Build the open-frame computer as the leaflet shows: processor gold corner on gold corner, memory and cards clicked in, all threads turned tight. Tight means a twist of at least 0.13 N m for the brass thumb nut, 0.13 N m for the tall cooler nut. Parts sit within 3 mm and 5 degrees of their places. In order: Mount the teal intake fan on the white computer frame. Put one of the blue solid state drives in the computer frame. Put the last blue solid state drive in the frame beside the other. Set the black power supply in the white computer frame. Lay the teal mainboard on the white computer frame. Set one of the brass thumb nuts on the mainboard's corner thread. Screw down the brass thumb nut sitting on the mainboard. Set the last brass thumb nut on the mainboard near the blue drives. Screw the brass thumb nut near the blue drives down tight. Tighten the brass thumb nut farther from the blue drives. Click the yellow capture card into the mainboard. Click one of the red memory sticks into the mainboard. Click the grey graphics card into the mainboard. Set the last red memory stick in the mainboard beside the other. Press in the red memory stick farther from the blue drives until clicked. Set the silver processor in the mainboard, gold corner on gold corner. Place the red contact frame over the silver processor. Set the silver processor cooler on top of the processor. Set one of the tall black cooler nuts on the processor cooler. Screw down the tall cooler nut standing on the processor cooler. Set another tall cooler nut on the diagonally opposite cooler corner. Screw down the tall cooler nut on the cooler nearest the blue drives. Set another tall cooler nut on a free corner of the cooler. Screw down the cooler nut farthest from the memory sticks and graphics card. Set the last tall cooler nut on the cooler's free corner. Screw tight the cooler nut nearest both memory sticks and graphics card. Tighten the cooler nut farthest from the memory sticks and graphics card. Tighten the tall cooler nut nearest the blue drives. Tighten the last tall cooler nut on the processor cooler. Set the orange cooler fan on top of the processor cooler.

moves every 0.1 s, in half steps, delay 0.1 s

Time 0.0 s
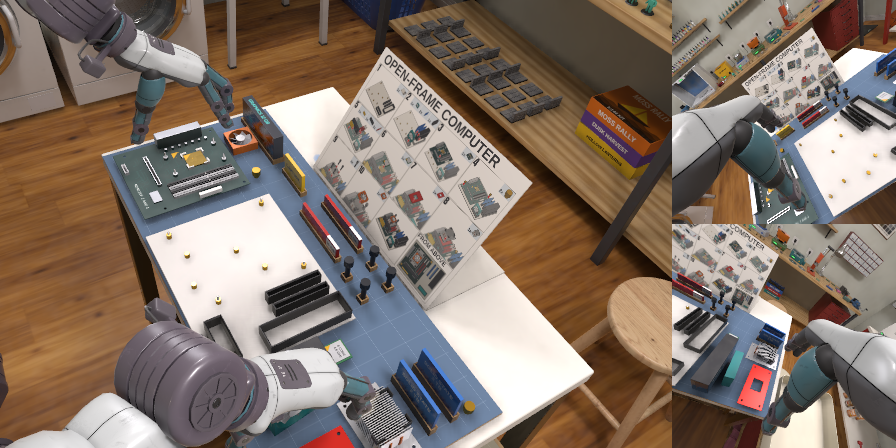C548 R502674326499600500591501542119t521486652i530630654m506630655e409636224 L449663443500600500409500458119t522514652i530370654m506370654e364634527

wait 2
R500502500 L500502500
Re500494500 Le498496501
Re499488498 Le496492501
hold
Re499486498 Le496490501
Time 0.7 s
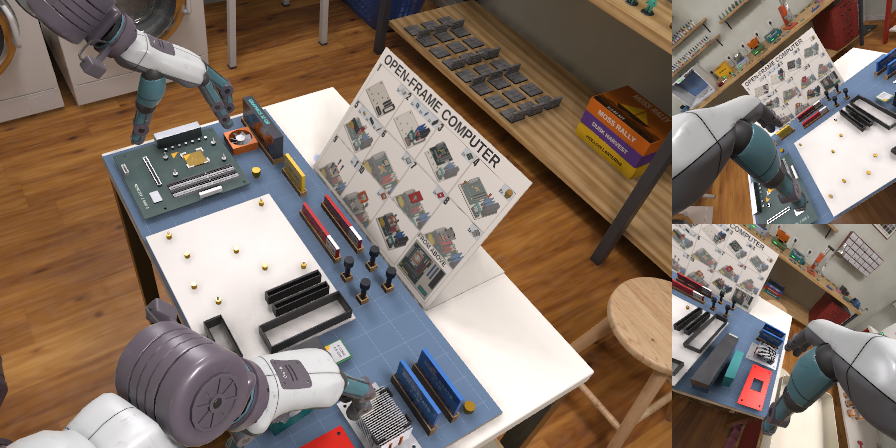C548 R502674326499600500591501542119t521486652i530630654m506630655e409634224 L449663443500600500409500458119t522514652i530370654m506370654e364633527

Re499482498 Le494486502
Re499478498 Le492480502
Re499480498 L500506500e494484502
Re499476498 Le494482502
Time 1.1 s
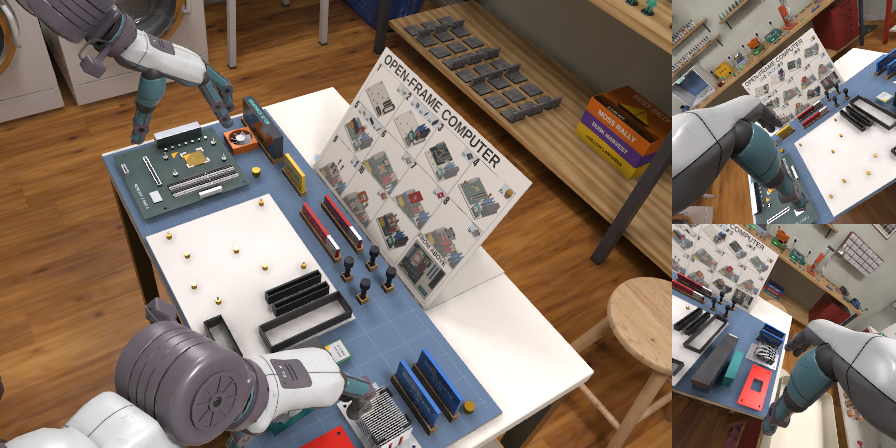C548 R501674326499600500591501542119t521486652i530630654m506630655e409630223 L449663443500600500409500458119t522514652i530370654m506370654e363629527

Re499474498 Le494480502
Re499472498 Le492478502
R500502500e499470498 Le492478502
Re500468500 Le494478502
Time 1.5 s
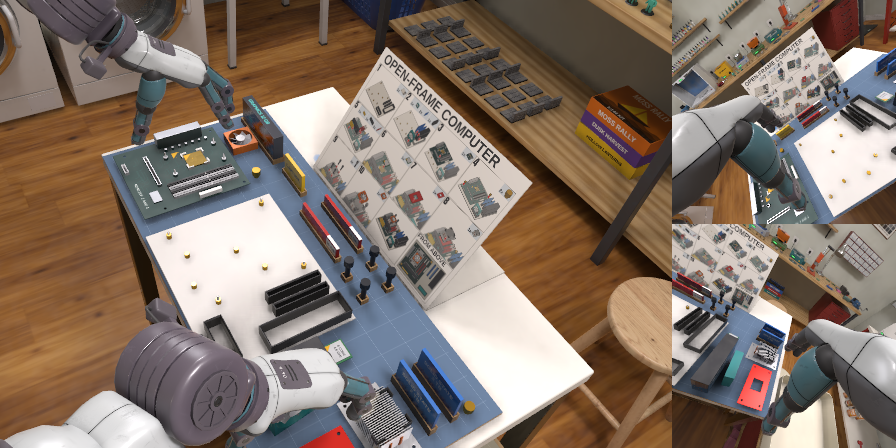C548 R502674326499600500591501542119t521486652i530630654m506630655e408623223 L449664443500600500409500458119t522514652i530370654m506370654e362625527

Re500466500 L501502502e494476500
Re500464500 Le494476500
Re500460500 Le494474500
Re502458501 Le494476500
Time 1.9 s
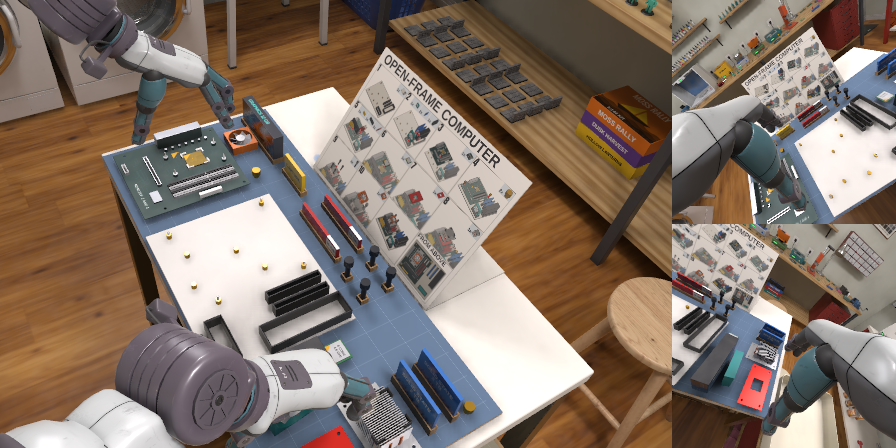C548 R502675326499600500591501542119t521486652i530630654m506630655e408615223 L449664443499600500409500458119t522514652i530370654m506370654e360620527

Re502456501 Le494474500
Re503454503 Le494474500
R501500502e504452505 Le495474497
Re504456505 L500500500e495476497
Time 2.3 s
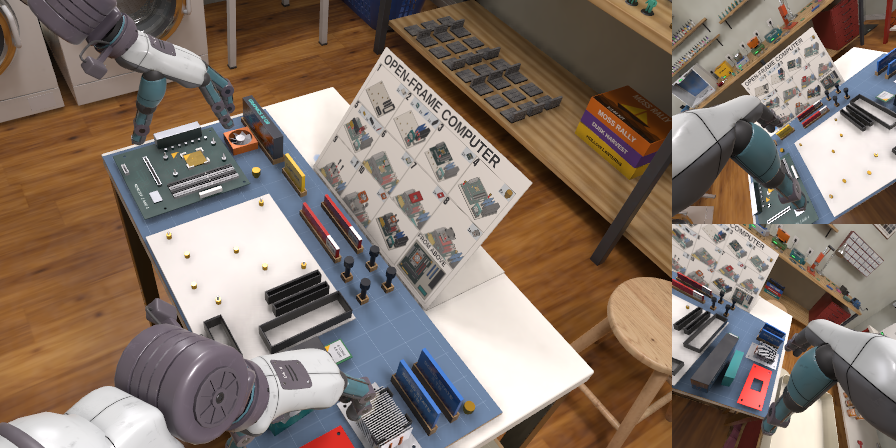C548 R501675326499600500591501542119t521486652i530630654m506630655e409608223 L449664443500600500409500458119t522514652i530370654m506370654e359615527

Re504458505 Le495478497
Re504458505 Le495478497
Re506460505 Le495480497
R502498499e506458507 L501498502e494476495
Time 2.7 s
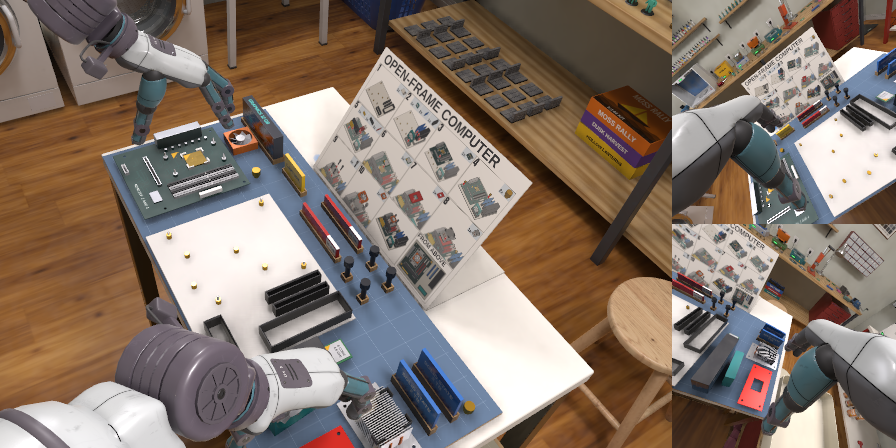C548 R501675326499600500591501542119t521486652i530630654m506630655e410596225 L449664443499600500409500458119t522514652i530370654m506370654e358609527

Re506460507 Le495478497
R500500500e504470505 L500500500e495484497
Re503478503 Le497488497
R500496500 L500496500
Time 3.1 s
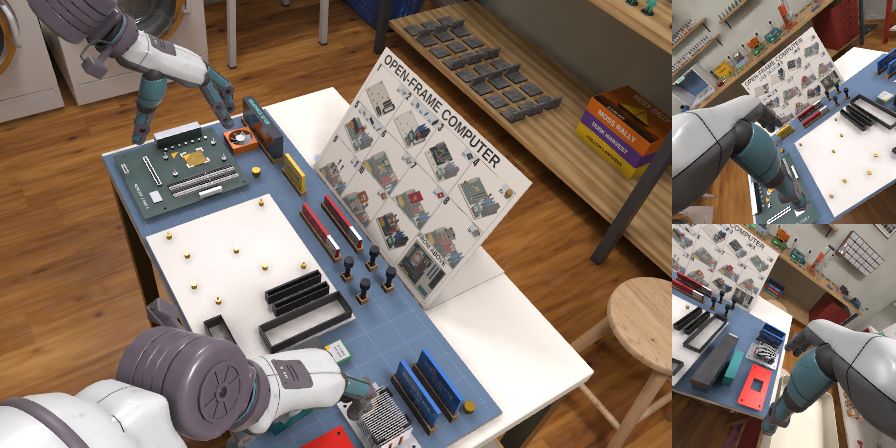C548 R502675326499600500591501542119t521486652i530630654m506630655e411590226 L449664443499600500409499458119t522514652i530370654m506370654e357606526

Re501490502 Le498494499
hold
hold
L500500500
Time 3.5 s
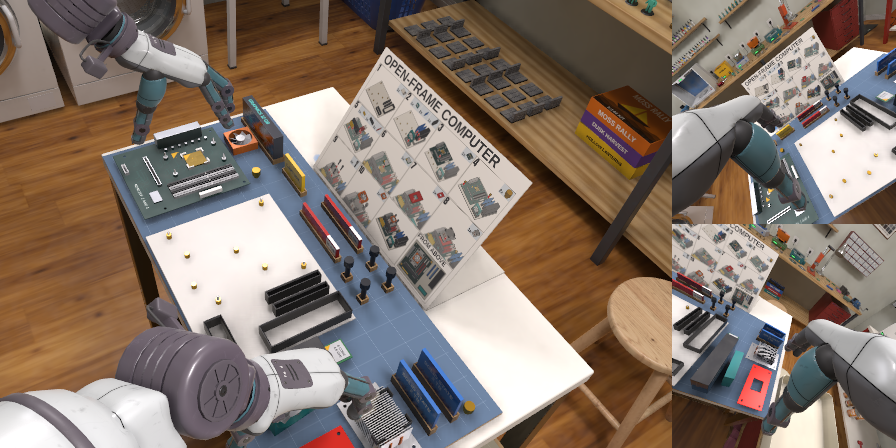C548 R502674326500600500591501542119t521486652i530630654m506630655e411587227 L449663443500600500409500458119t522514652i530370654m506370654e357605526

hold
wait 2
Ri499500500m500492500
Ri496500500m500468494
Ri493500499m501438471
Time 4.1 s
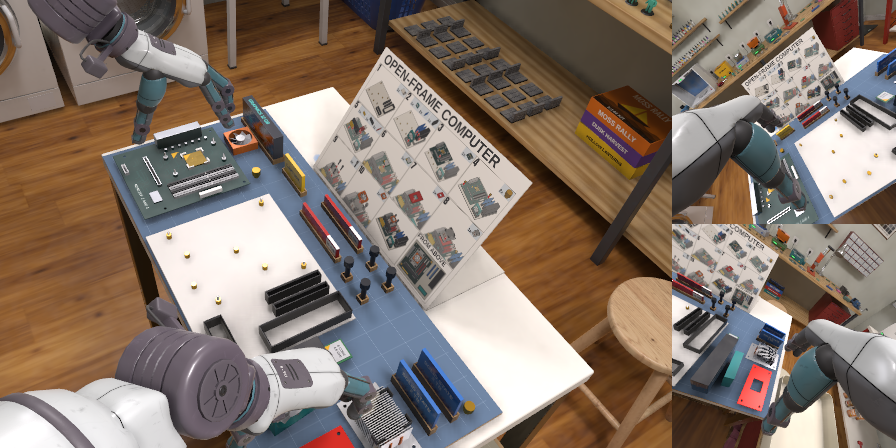C548 R502674326499600500591501542119t521486652i529630654m506625654e411587227 L449663443500600500409500458119t522514652i530370654m506370654e357605526

Ri493500499m502436445
Rm502461452
Rm502487473
Rm501497491
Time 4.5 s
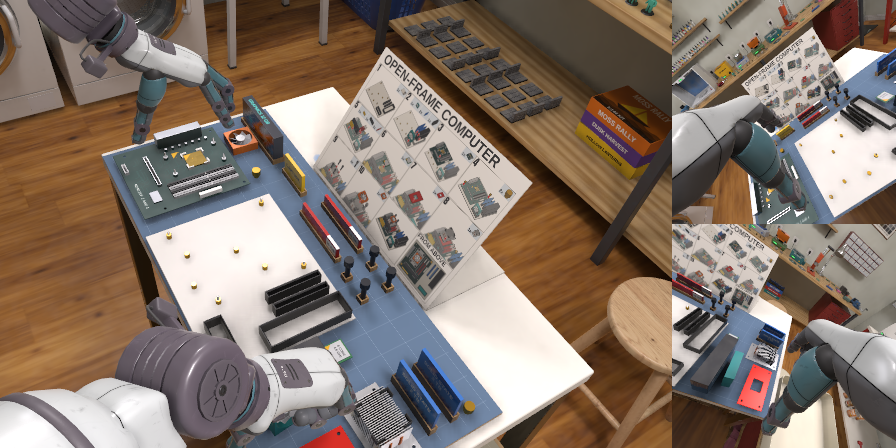C548 R502674326500600500591501542086t521486652i522629653m508556602e411587227 L449663443500600500409500458119t522514652i530370654m506370654e357605526

Rm501499493
hold
Rm500500497
R500498500
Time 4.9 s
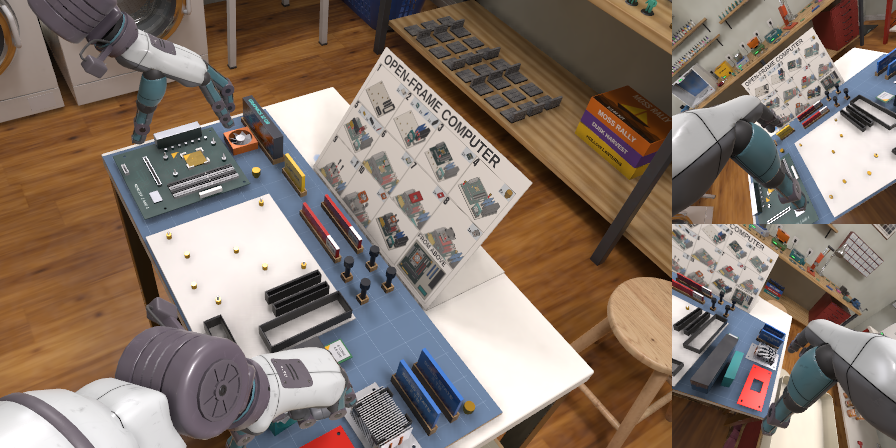C548 R502674326500600500591501542085t521486652i522629653m509555593e411587227 L449663443500600500409500458119t522514652i530370654m506370654e357605526

hold
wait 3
R499498496
R502498491500502500500
R502496485499502498500e487526485
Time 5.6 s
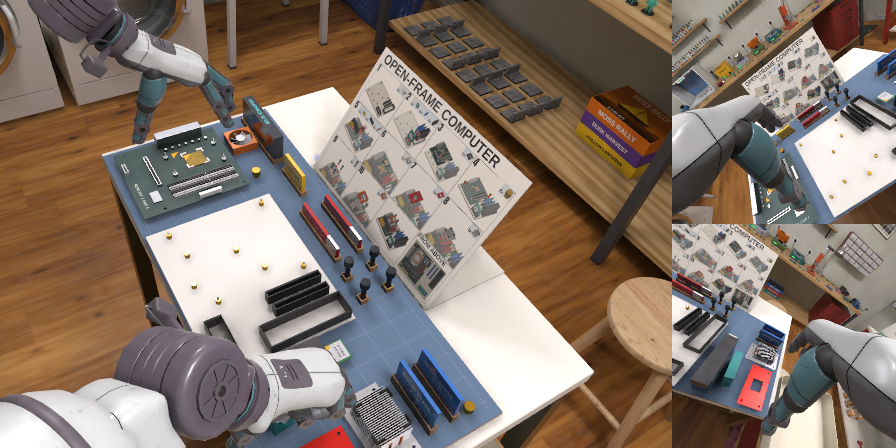C548 R502674325500600500591501541085t521486652i522629653m509555593e410588226 L449663443500600500409500458119t522514652i530370654m506370654e357605526

R502496479499504498500e484540482
R503498474499504498500e481554478
R503498474499504498500e482562480
R501498475498504499500e480564481
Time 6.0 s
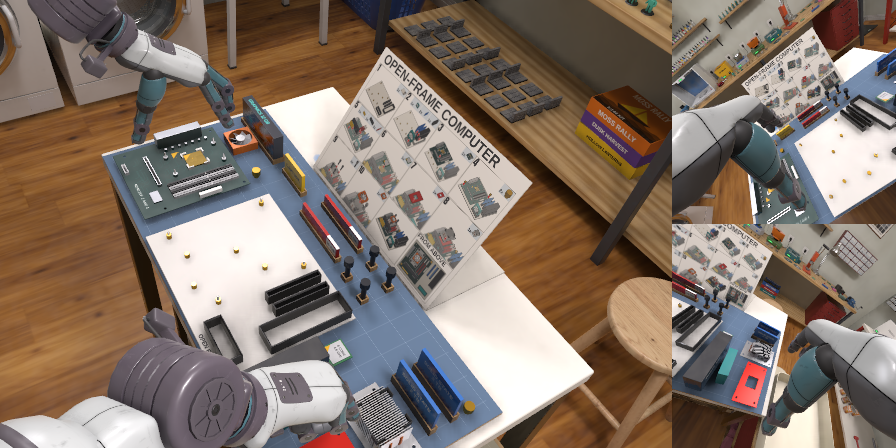C548 R502673321501600500592499539085t521486652i522629653m509555593e408595223 L449663443500600500409500458119t522514652i530370654m506370654e357605526

R500502479
R500502485500502500500e489580491
R500502492500502500500e491592496
R497506497e497592503
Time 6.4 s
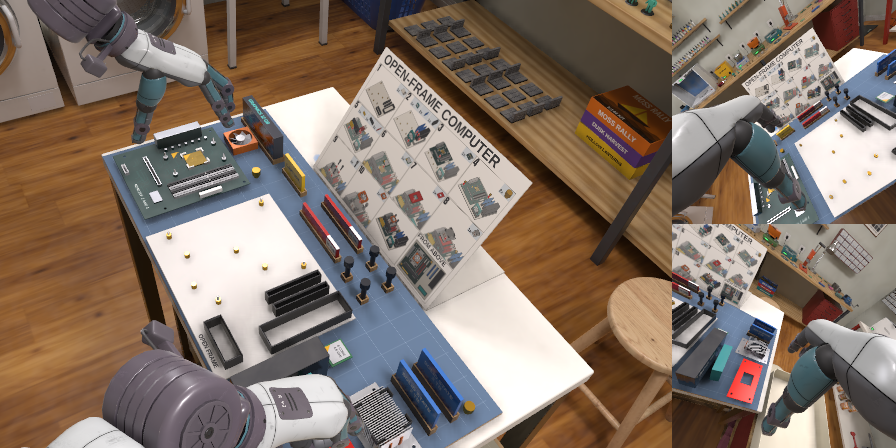C548 R502674317501600499593499537085t521486652i522629653m509555593e404616219 L449663443500600500409500458119t522514652i530370654m506370654e357604526

R497504505e503582510
R498506513501498502500e506584515
R500502521e512578519
R498502523498496501500e516572525
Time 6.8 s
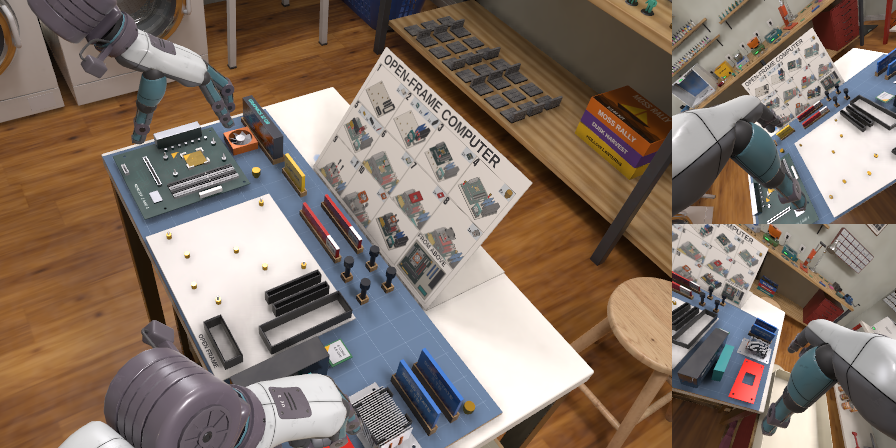C548 R502675320500600500593500538085t521486652i522629653m509555593e405634222 L449663443500600500409500458119t522514652i530370654m506370654e357605526

R498500523498496501500e516562525
R498498523500496500500e516552525
R498500521501496502500e514542521
R501498516e511530516
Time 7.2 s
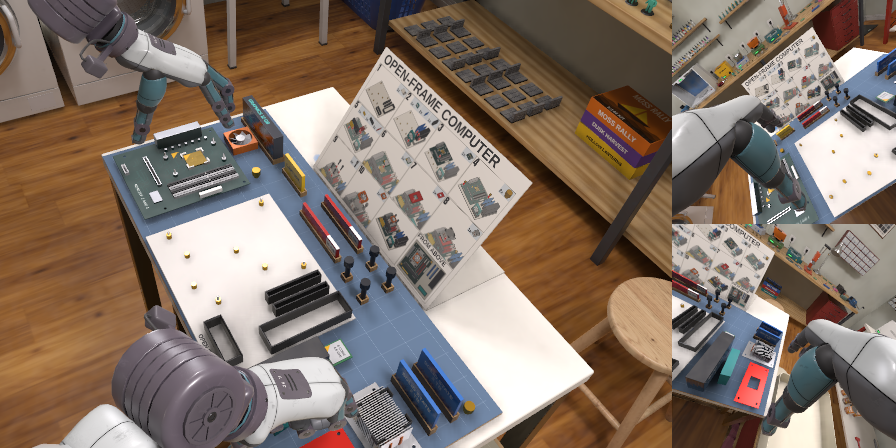C548 R501675325500600500591501541085t521486652i522629653m509555593e408645227 L449663443500600500409500458119t522514652i530370654m506370654e357605526

R501498510500498500500e507516510
hold
hold
hold
hold
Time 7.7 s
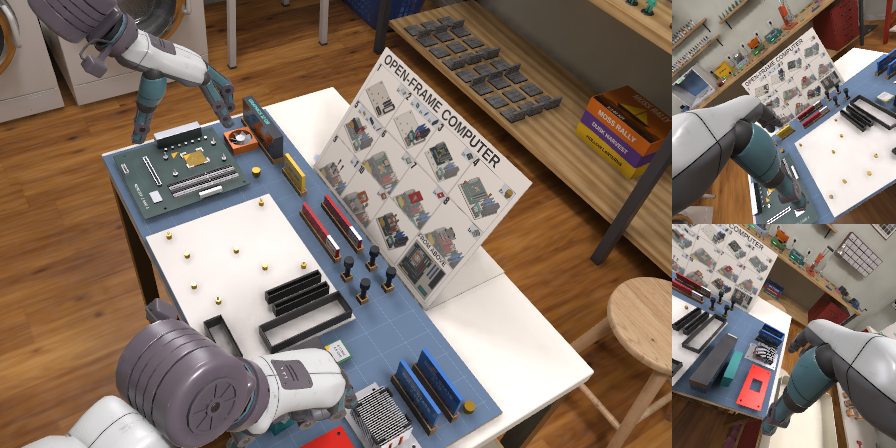C548 R502674326500600500591501542085t521486652i522629653m509555593e409647228 L449663443500600500409500458119t522514652i530370654m506370654e357604526

R501510510500498500500t500503501i500490502 L497506511500502500500
R501522525500494500500t500507501i500488502 L493514527500504500500
R499540548500488500500t500510501 L489526553500508500500
R501556568500482500500t500506500i500495500 L481534578500514500500
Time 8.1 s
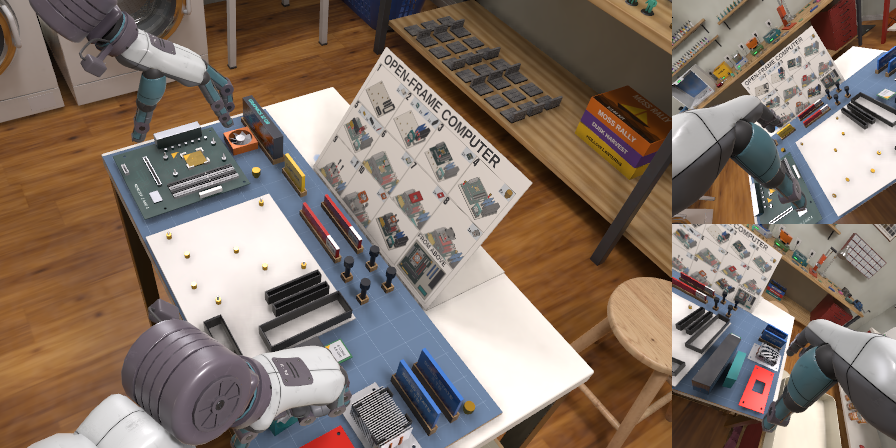C548 R502679331500600500589501546073t522493653i522618655m509555593e410652231 L448666449500600500408500462119t522514652i530370654m506370654e351607529

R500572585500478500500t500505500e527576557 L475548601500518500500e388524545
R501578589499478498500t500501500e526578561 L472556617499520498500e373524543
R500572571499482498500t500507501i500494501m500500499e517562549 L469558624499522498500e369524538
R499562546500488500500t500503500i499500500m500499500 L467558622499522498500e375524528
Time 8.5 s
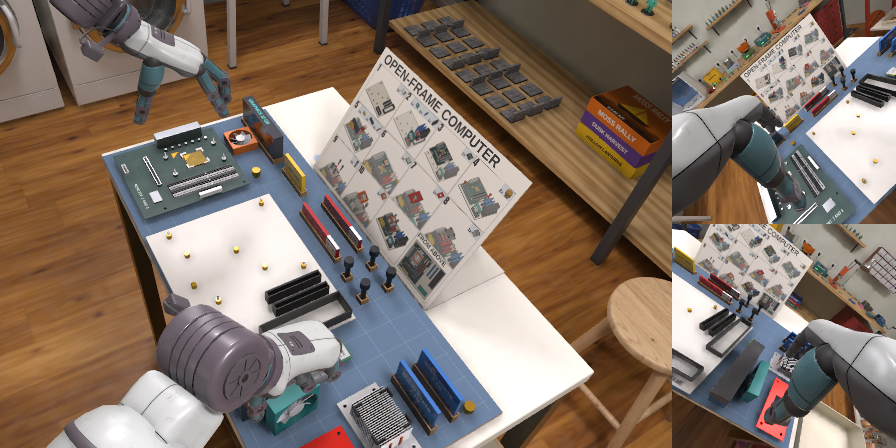C548 R501695348500600499581501559066t522498653i522615655m509555593e415667243 L442677472500600501403500476119t522514652i530370654m506370654e326612537

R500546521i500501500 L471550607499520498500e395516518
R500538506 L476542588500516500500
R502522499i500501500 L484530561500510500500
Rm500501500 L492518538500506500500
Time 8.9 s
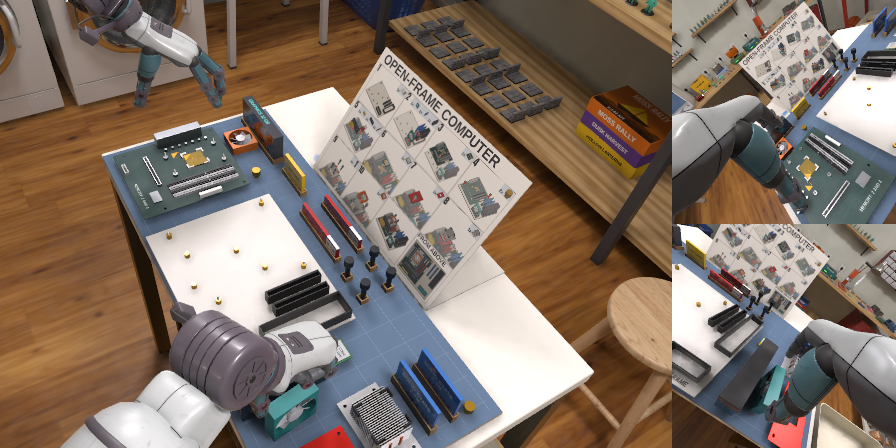C548 R501702351500600499580501561064t522500653i522616655m509554593e415671245 L436686490500600501401500488119t522514652i530370654m506370654e309615539

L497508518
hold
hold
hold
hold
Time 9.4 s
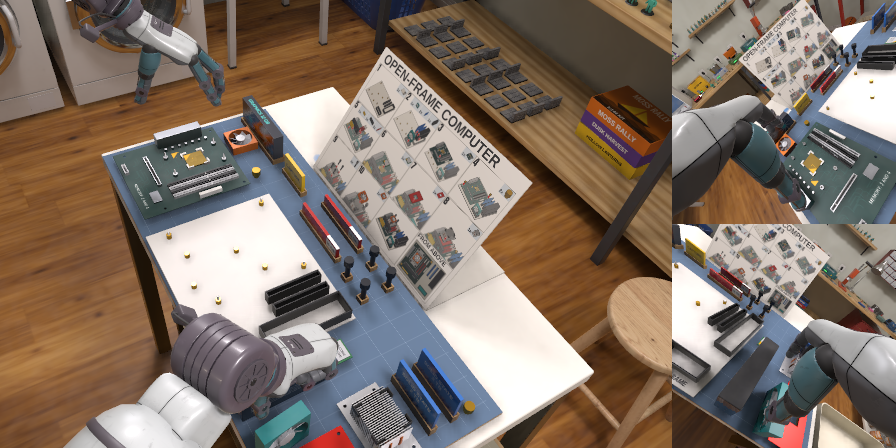C548 R501703351500600499580501560065t522500653i521616655m509555593e415671245 L436687493500600501401500489119t522514652i530370654m506370654e307615540

R500492500
R500484500
R500484500
hold
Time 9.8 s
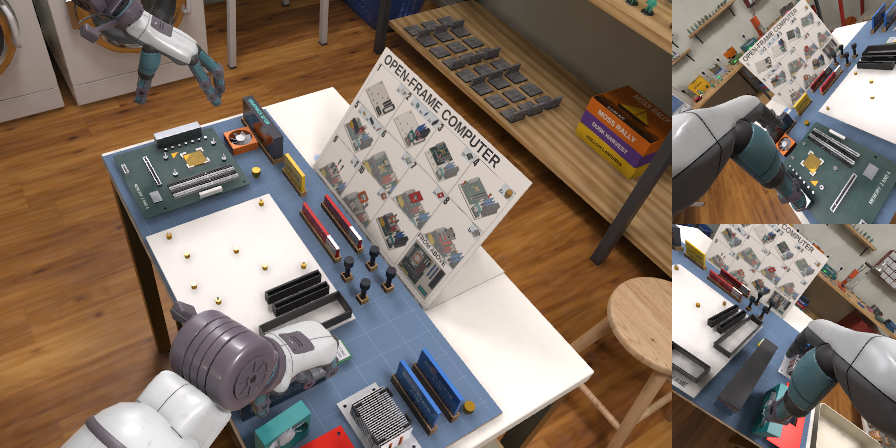C548 R501700351500600499580501560065t522500653i521616655m509555593e415670245 L436687493500600501401500489119t522514652i530370654m506370654e307615540

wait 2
Ri500501500
Rt500497500i502504500m499501513
Rt500492500i505509500m498512538
Rt500488499i507512499m497546556
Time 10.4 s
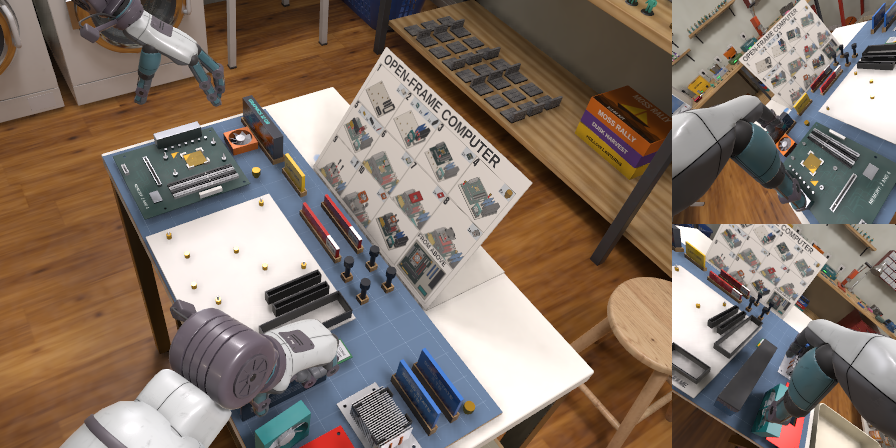C548 R501700351500600499580501560068t522498653i522619655m508554601e415670245 L436687492500600501401500489119t522514652i530370654m506370654e307615540

Rt500490499i507509499m498571546
Rt500494499i504504499m499562522
Rm500529503
Rm500511499
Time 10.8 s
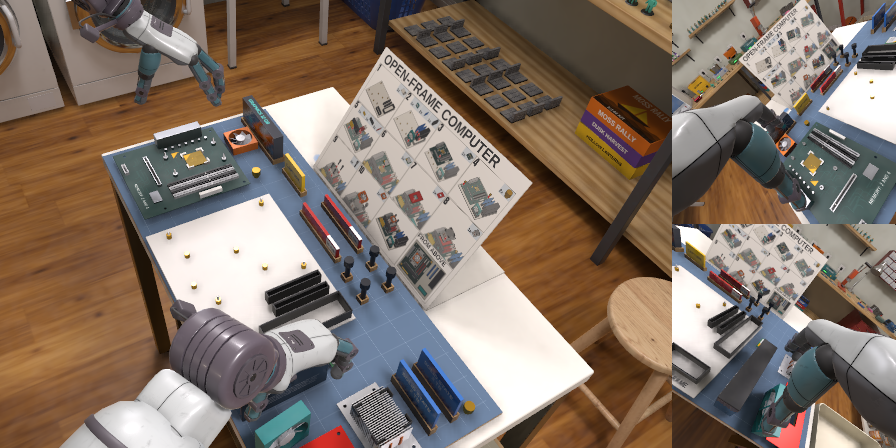C548 R501700351500600499580501560119t521486652i530629654m505626655e415670245 L436687492500600501401500489119t522514652i530370654m506370654e307615540

hold
R499500498500502500500t500503501i500493501m500497500
R499500498500504500500t500506501i500490501m500491500
R499500498500510500500t500509501i500488501m500488500
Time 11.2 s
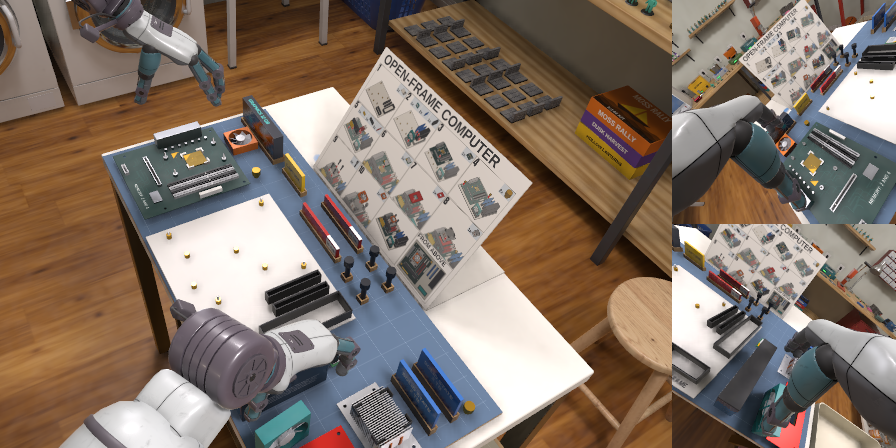C548 R501700351500600499581501559114t522489653i530623655m506624655e415670245 L436687492500600501401500489119t522514652i530370654m506370654e307615540

R499500496500516500500t500511501i500490500m500489500
R498498494500524500500t500511500i500490500m500489500
R496498493500530500500t500511500i500489500m500489500
R496498493500536500500t500511500i500489500m500489500
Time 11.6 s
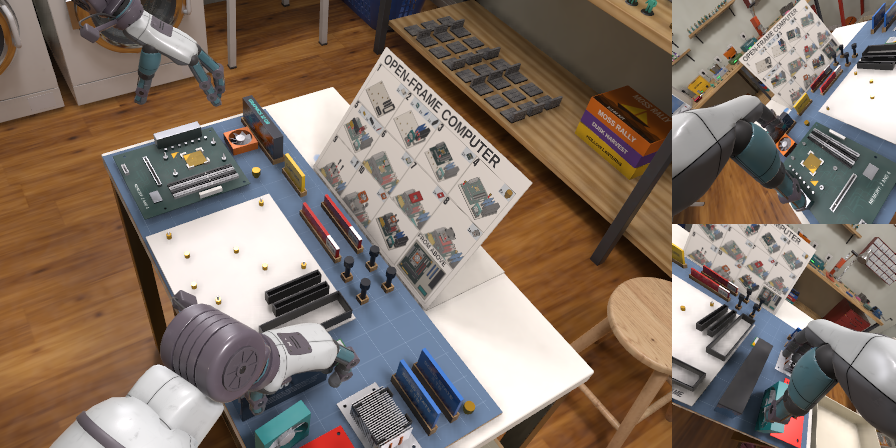C548 R501700350499600500588501548089t522501654i530611655m506611655e415671245 L436687492500600501401500489119t522514652i530370654m506370654e307615540

R497498490499538498500t500510500i500489500m500489500e499524517
R497498490498540499500t500511500i500489500m500489500e500528523
R495498491498540501500t500510500i500489500m500489500
R498496492500540500500t500510500i500495500m500494500
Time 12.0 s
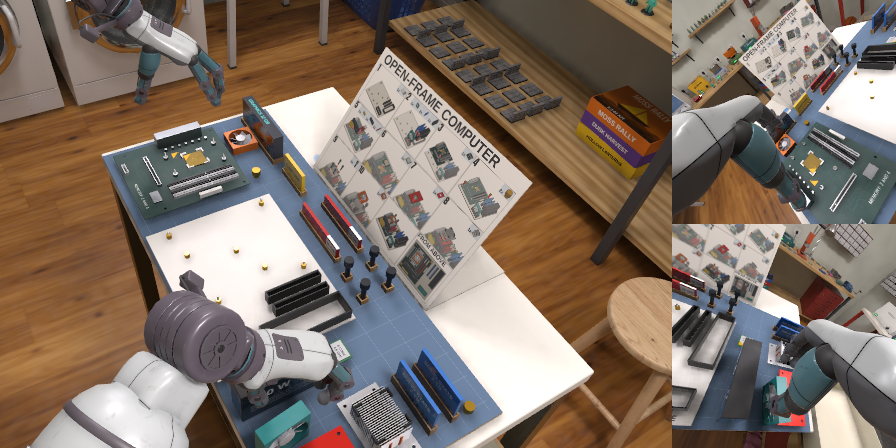C548 R500699348500600500598500517059t522516653i530595655m506596655e414676249 L436687493500600501401500489119t522514652i530370654m506370654e307615540

R498498492498540501500t500509500i500495500m500495500
R497498490498540501500t500501500m500498500e515510523
R496498493498540501500t501512498i500488498m500493499e524486510
R496498493498540499500t500501500i500498500m500498500e532466501
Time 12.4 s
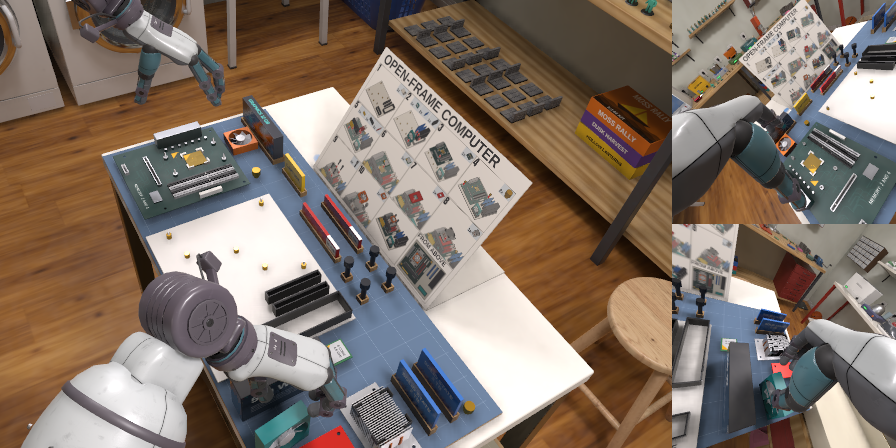C548 R499699346499600500599501488045t522523653i530588654m506590654e417677253 L436687492500600501401500489119t522514652i530370654m506370654e307615540

R497498490498538499500t499503500e535460500
R497498490498538501500e537462506
R497498490501540502500e536464508
R498496492501540502500t500501500e534464511
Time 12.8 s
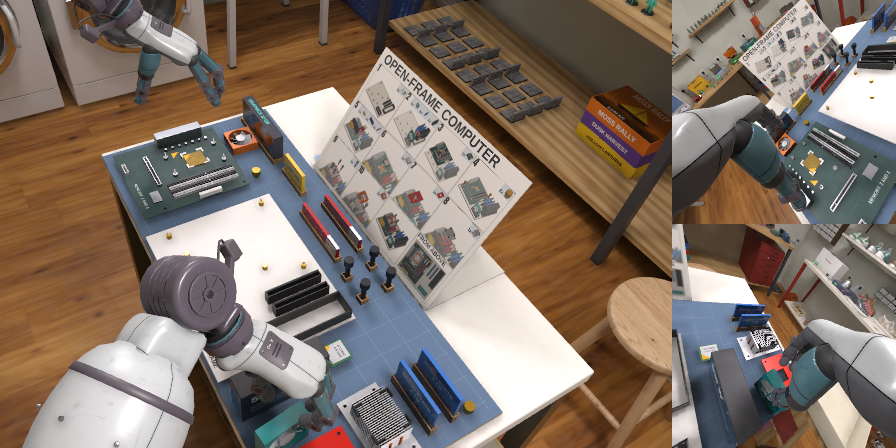C548 R499698344500600500591500460042t521526653i530589655m506589655e424669253 L436687492500600501401500489119t522514652i530370654m506370654e307615540

R497498490498540501500e535466513
R497496490498538501500e533468513
R495498491501538502500e531470514
R498498492501536502500e534454511
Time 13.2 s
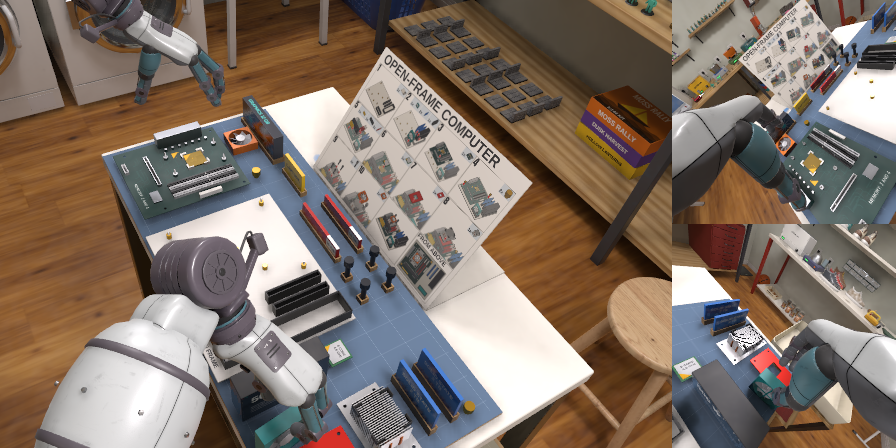C548 R498698342500600500576500435042t521527653i530589655m506589655e431662256 L436687493500600501401500489119t522514652i530370654m506370654e307615540

R498498494498530501500e538430503
R499500496498524501500e535428500
R498504494501518502500e521454500
R499512496501510502500e511478501
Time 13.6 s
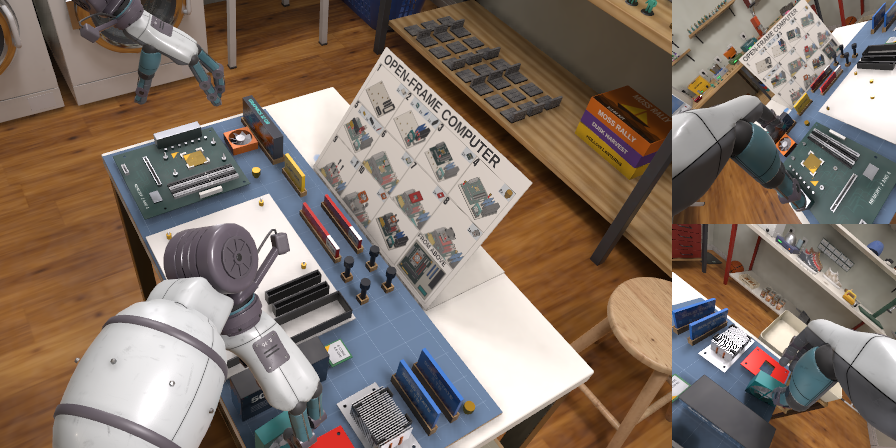C548 R498698341500600499562499422042t521527653i530589655m506589655e437650256 L436687493500600501401500489119t522514652i530370654m506370654e307615540

R499518498e504488499
R498522501e504492499
R500516500e503490497
R500510500e501490498
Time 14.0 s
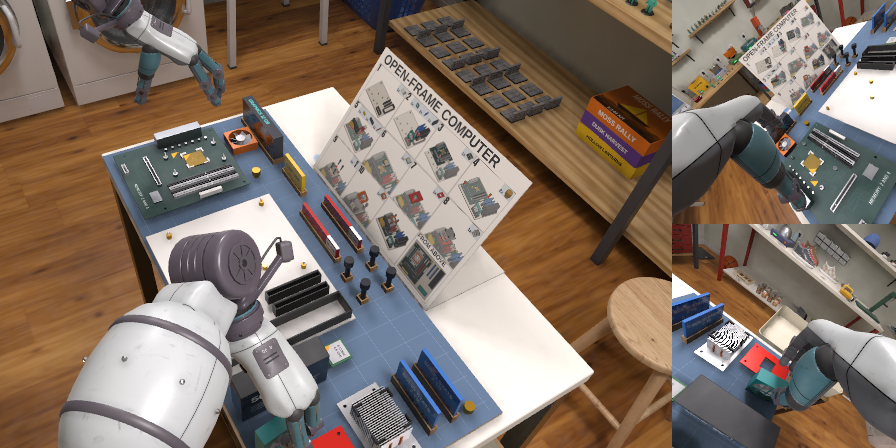C548 R498702340500600499561499421042t521527653i530589655m506589655e438648256 L436687492500600501401500489119t522514652i530370654m506370654e307615540

hold
hold
hold
hold
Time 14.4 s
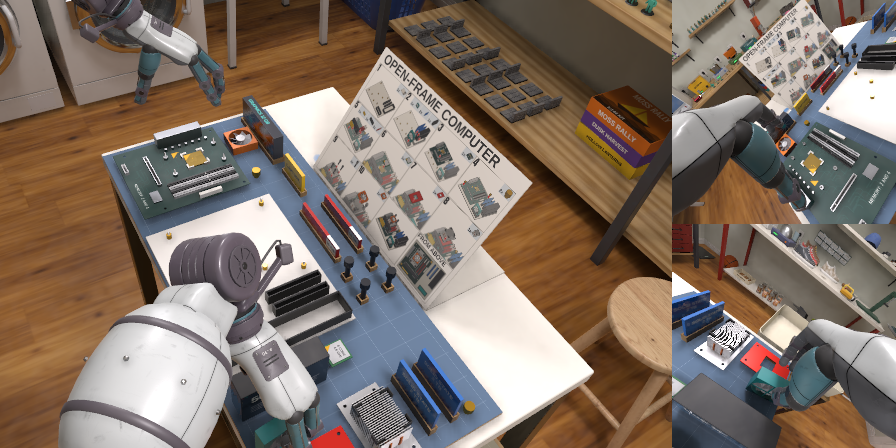C548 R498703340500600499561499421042t521527653i530589655m506589655e438647256 L436687492500600501401500489119t522514652i530370654m506370654e307615540

hold
R501516502e504494501
R499530504501498502500e507486502
R499540504e507484502
R501534502e507484502
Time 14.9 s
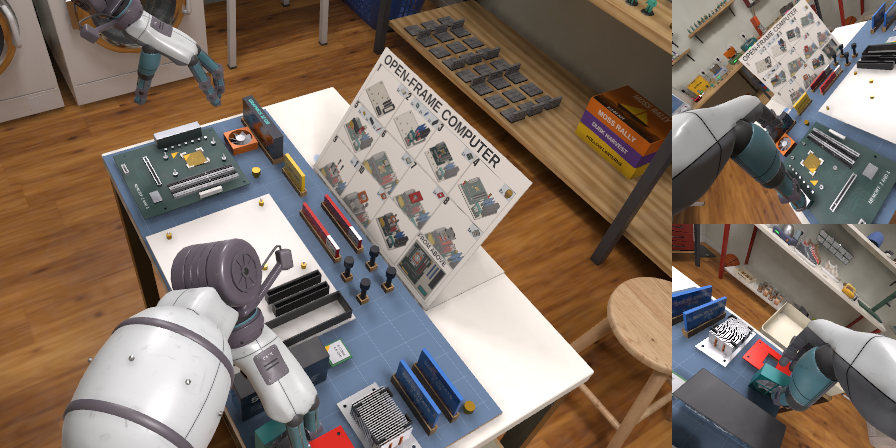C548 R498708341499600499562500422042t521527653i530589655m506589655e439644256 L436687493500600501401500489119t522514652i530370654m506370654e307615540

R498524499e505490503
hold
hold
hold
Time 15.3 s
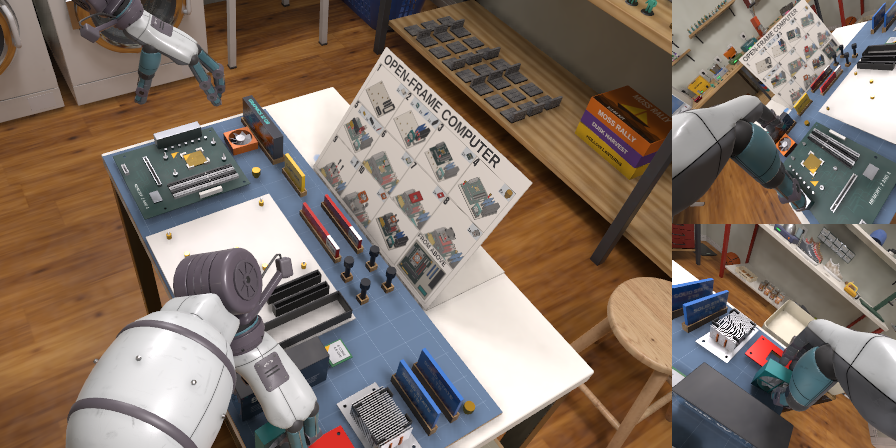C548 R497710341499600499562500422042t521527653i530589655m506589655e440643256 L436687492500600501401500489119t522514652i530370654m506370654e307615540

Rt500502500i500498500m500498500
Rt500505500i500495500m500495500
Ri500495500m500495500
R500500500t500505500i500495500m500495500
Rt500504500i500495500m500495500
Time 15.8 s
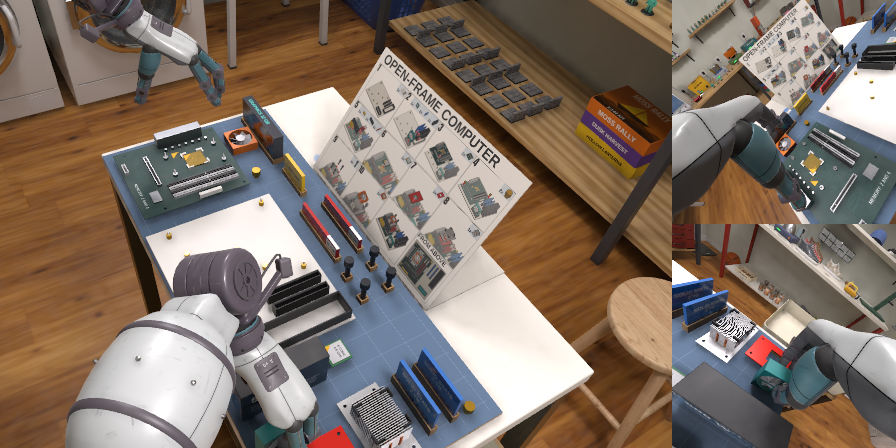C548 R497711341499600499562500422033t521531653i530584655m506585655e440643256 L436687492500600501401500489119t522514652i530370654m506370654e307615540

Rt500504500i500495500m500495500
Rt500504500i500494500m500495500
Rt500504500i500494500m500495500
Rt500499500i500499500m500495500
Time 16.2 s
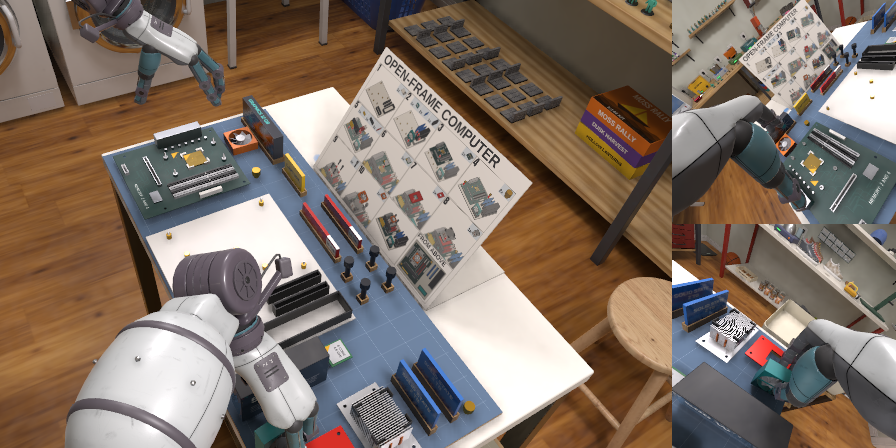C548 R497711341499600499562500422023t522535653i530578655m506579655e440643256 L436687492500600501401500489119t522514652i530370654m506370654e307615540

Rt500507498i500495498m500498499
Rt502522493i500487495m501495497
Rt504535487i500479492m501491495
Rt504538485i499476491m501488495
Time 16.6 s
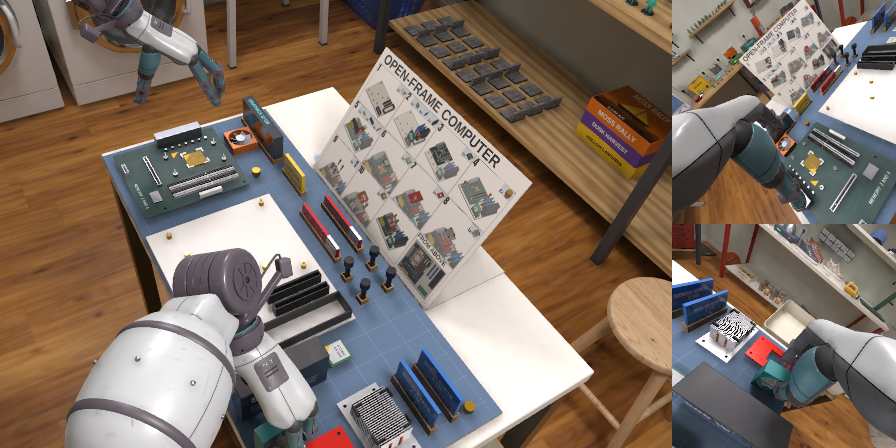C548 R497711341499600499562500422020t521536653i530576654m506577654e440643256 L436687492500600501401500489119t522514652i530370654m506370654e307615540

Rt504536486
hold
R500500500i500476490
hold
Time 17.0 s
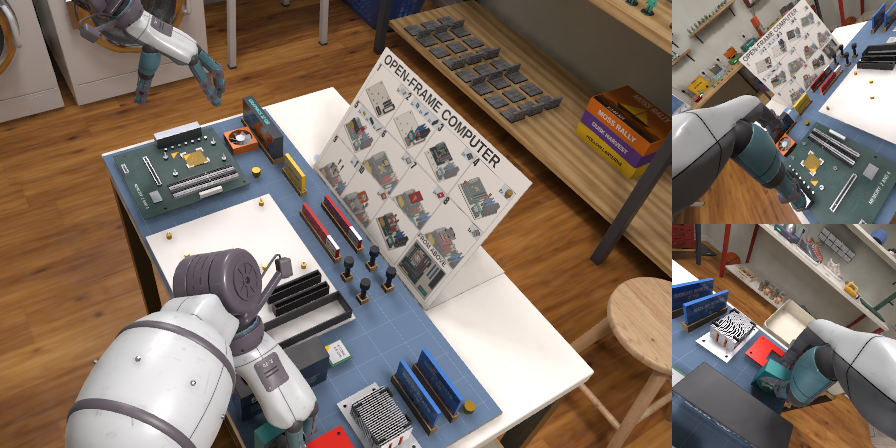C548 R497711341499600499562500422019t521538653i529576654m506577654e440643256 L436687492500600501401500489119t522514652i530370654m506370654e307615540

R500498500
R500486500
R500470500
R500442500
R501418502e510462497
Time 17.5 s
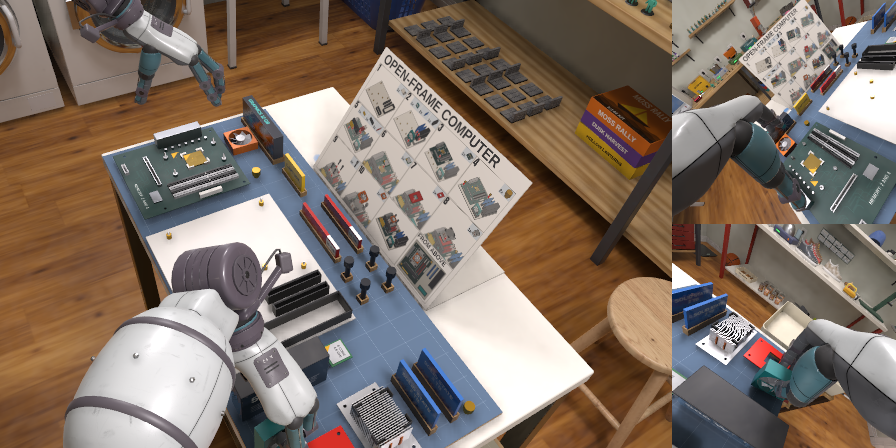C548 R497704341499600499562500422019t521538653i529576654m506577654e440641256 L436687492500600501401500489119t522514652i530370654m506370654e307615540

R499408504500506500500e518438503
R495416510500512500500e524428512
R489442520501522502500e531436526
R483474528501530502500e537440541
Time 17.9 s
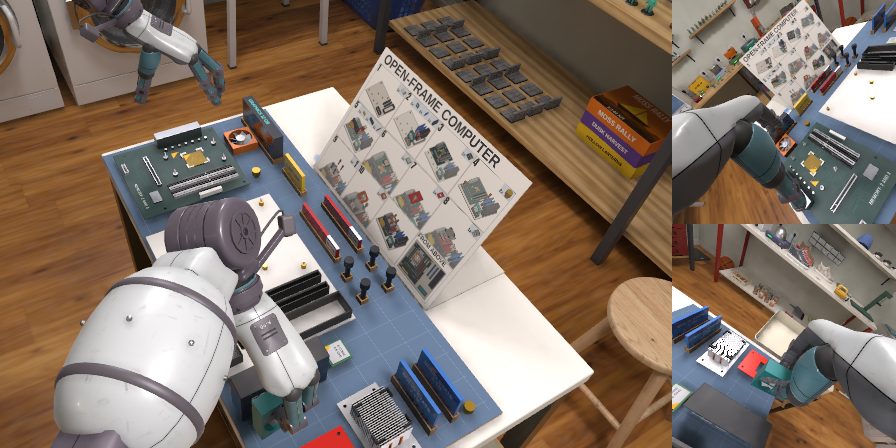C548 R496688343500600500555500416019t521538653i529576654m506577654e445628258 L436687492500600501401500489119t522514652i530370654m506370654e307615540

R482486532499536502500e542428550
R476490538499544502500e546418564
R471492544499554502500e545422574
R468492549499560502500e540434580
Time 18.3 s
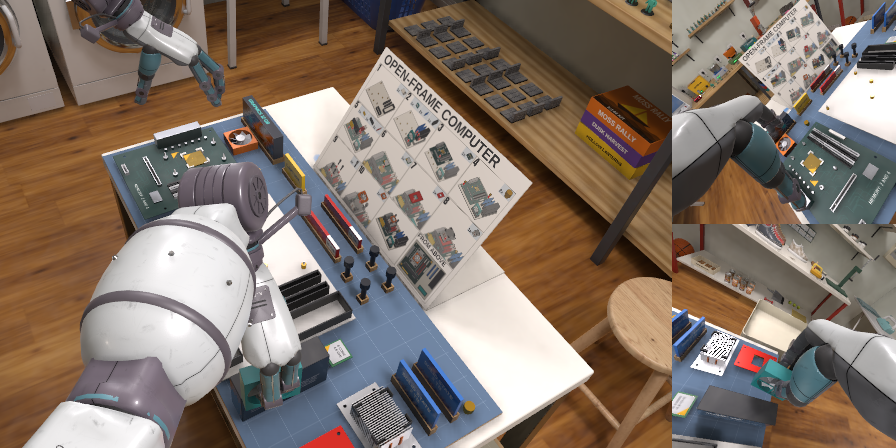C548 R492686349500600500531500405018t521538653i529576654m506577654e451617266 L436687492500600501401500489119t522514652i530370654m506370654e307615540

R466492554499566502500e536448581
R462494557499570502500e532452582
R461496559499572502500e527448578
R464492561501572502500e519438572
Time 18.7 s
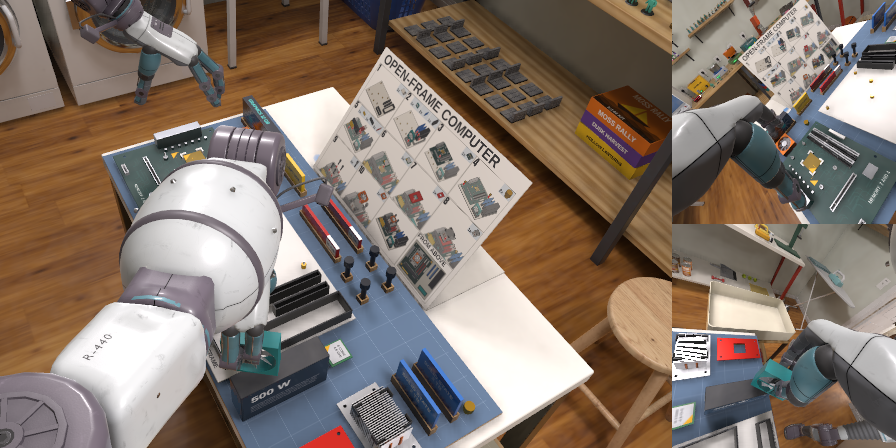C548 R484684360500600500483500401018t521538653i529576654m506577654e458605283 L436687492500600501401500489119t522514652i530370654m506370654e307615540

R461494559501572502500e512434569
R463490559501572502500e509458552
R463494559501570502500e508490533
R465510552501564504500e508516521
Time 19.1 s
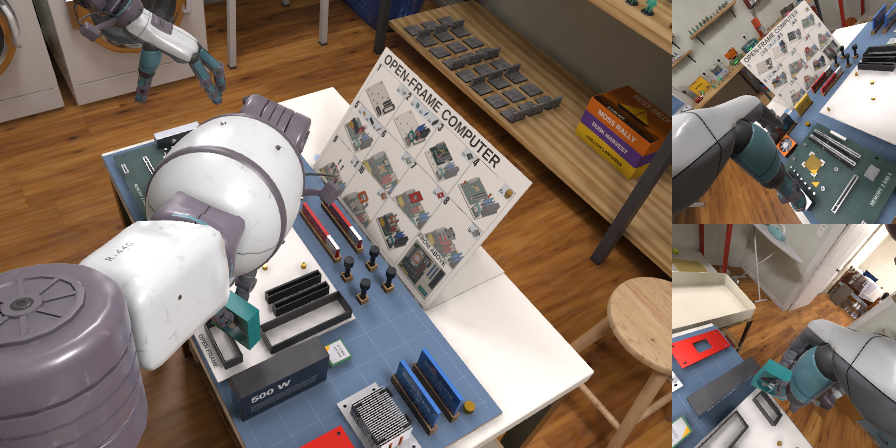C548 R474684374501600499432500427018t521538653i529576654m506577654e461594298 L435688492499600501401499489119t522514652i530370654m506370654e307616540

R476516545502552501500 L504490501499500498500
R481550526501536502500
R489574514t506536486
R497576505502506501500
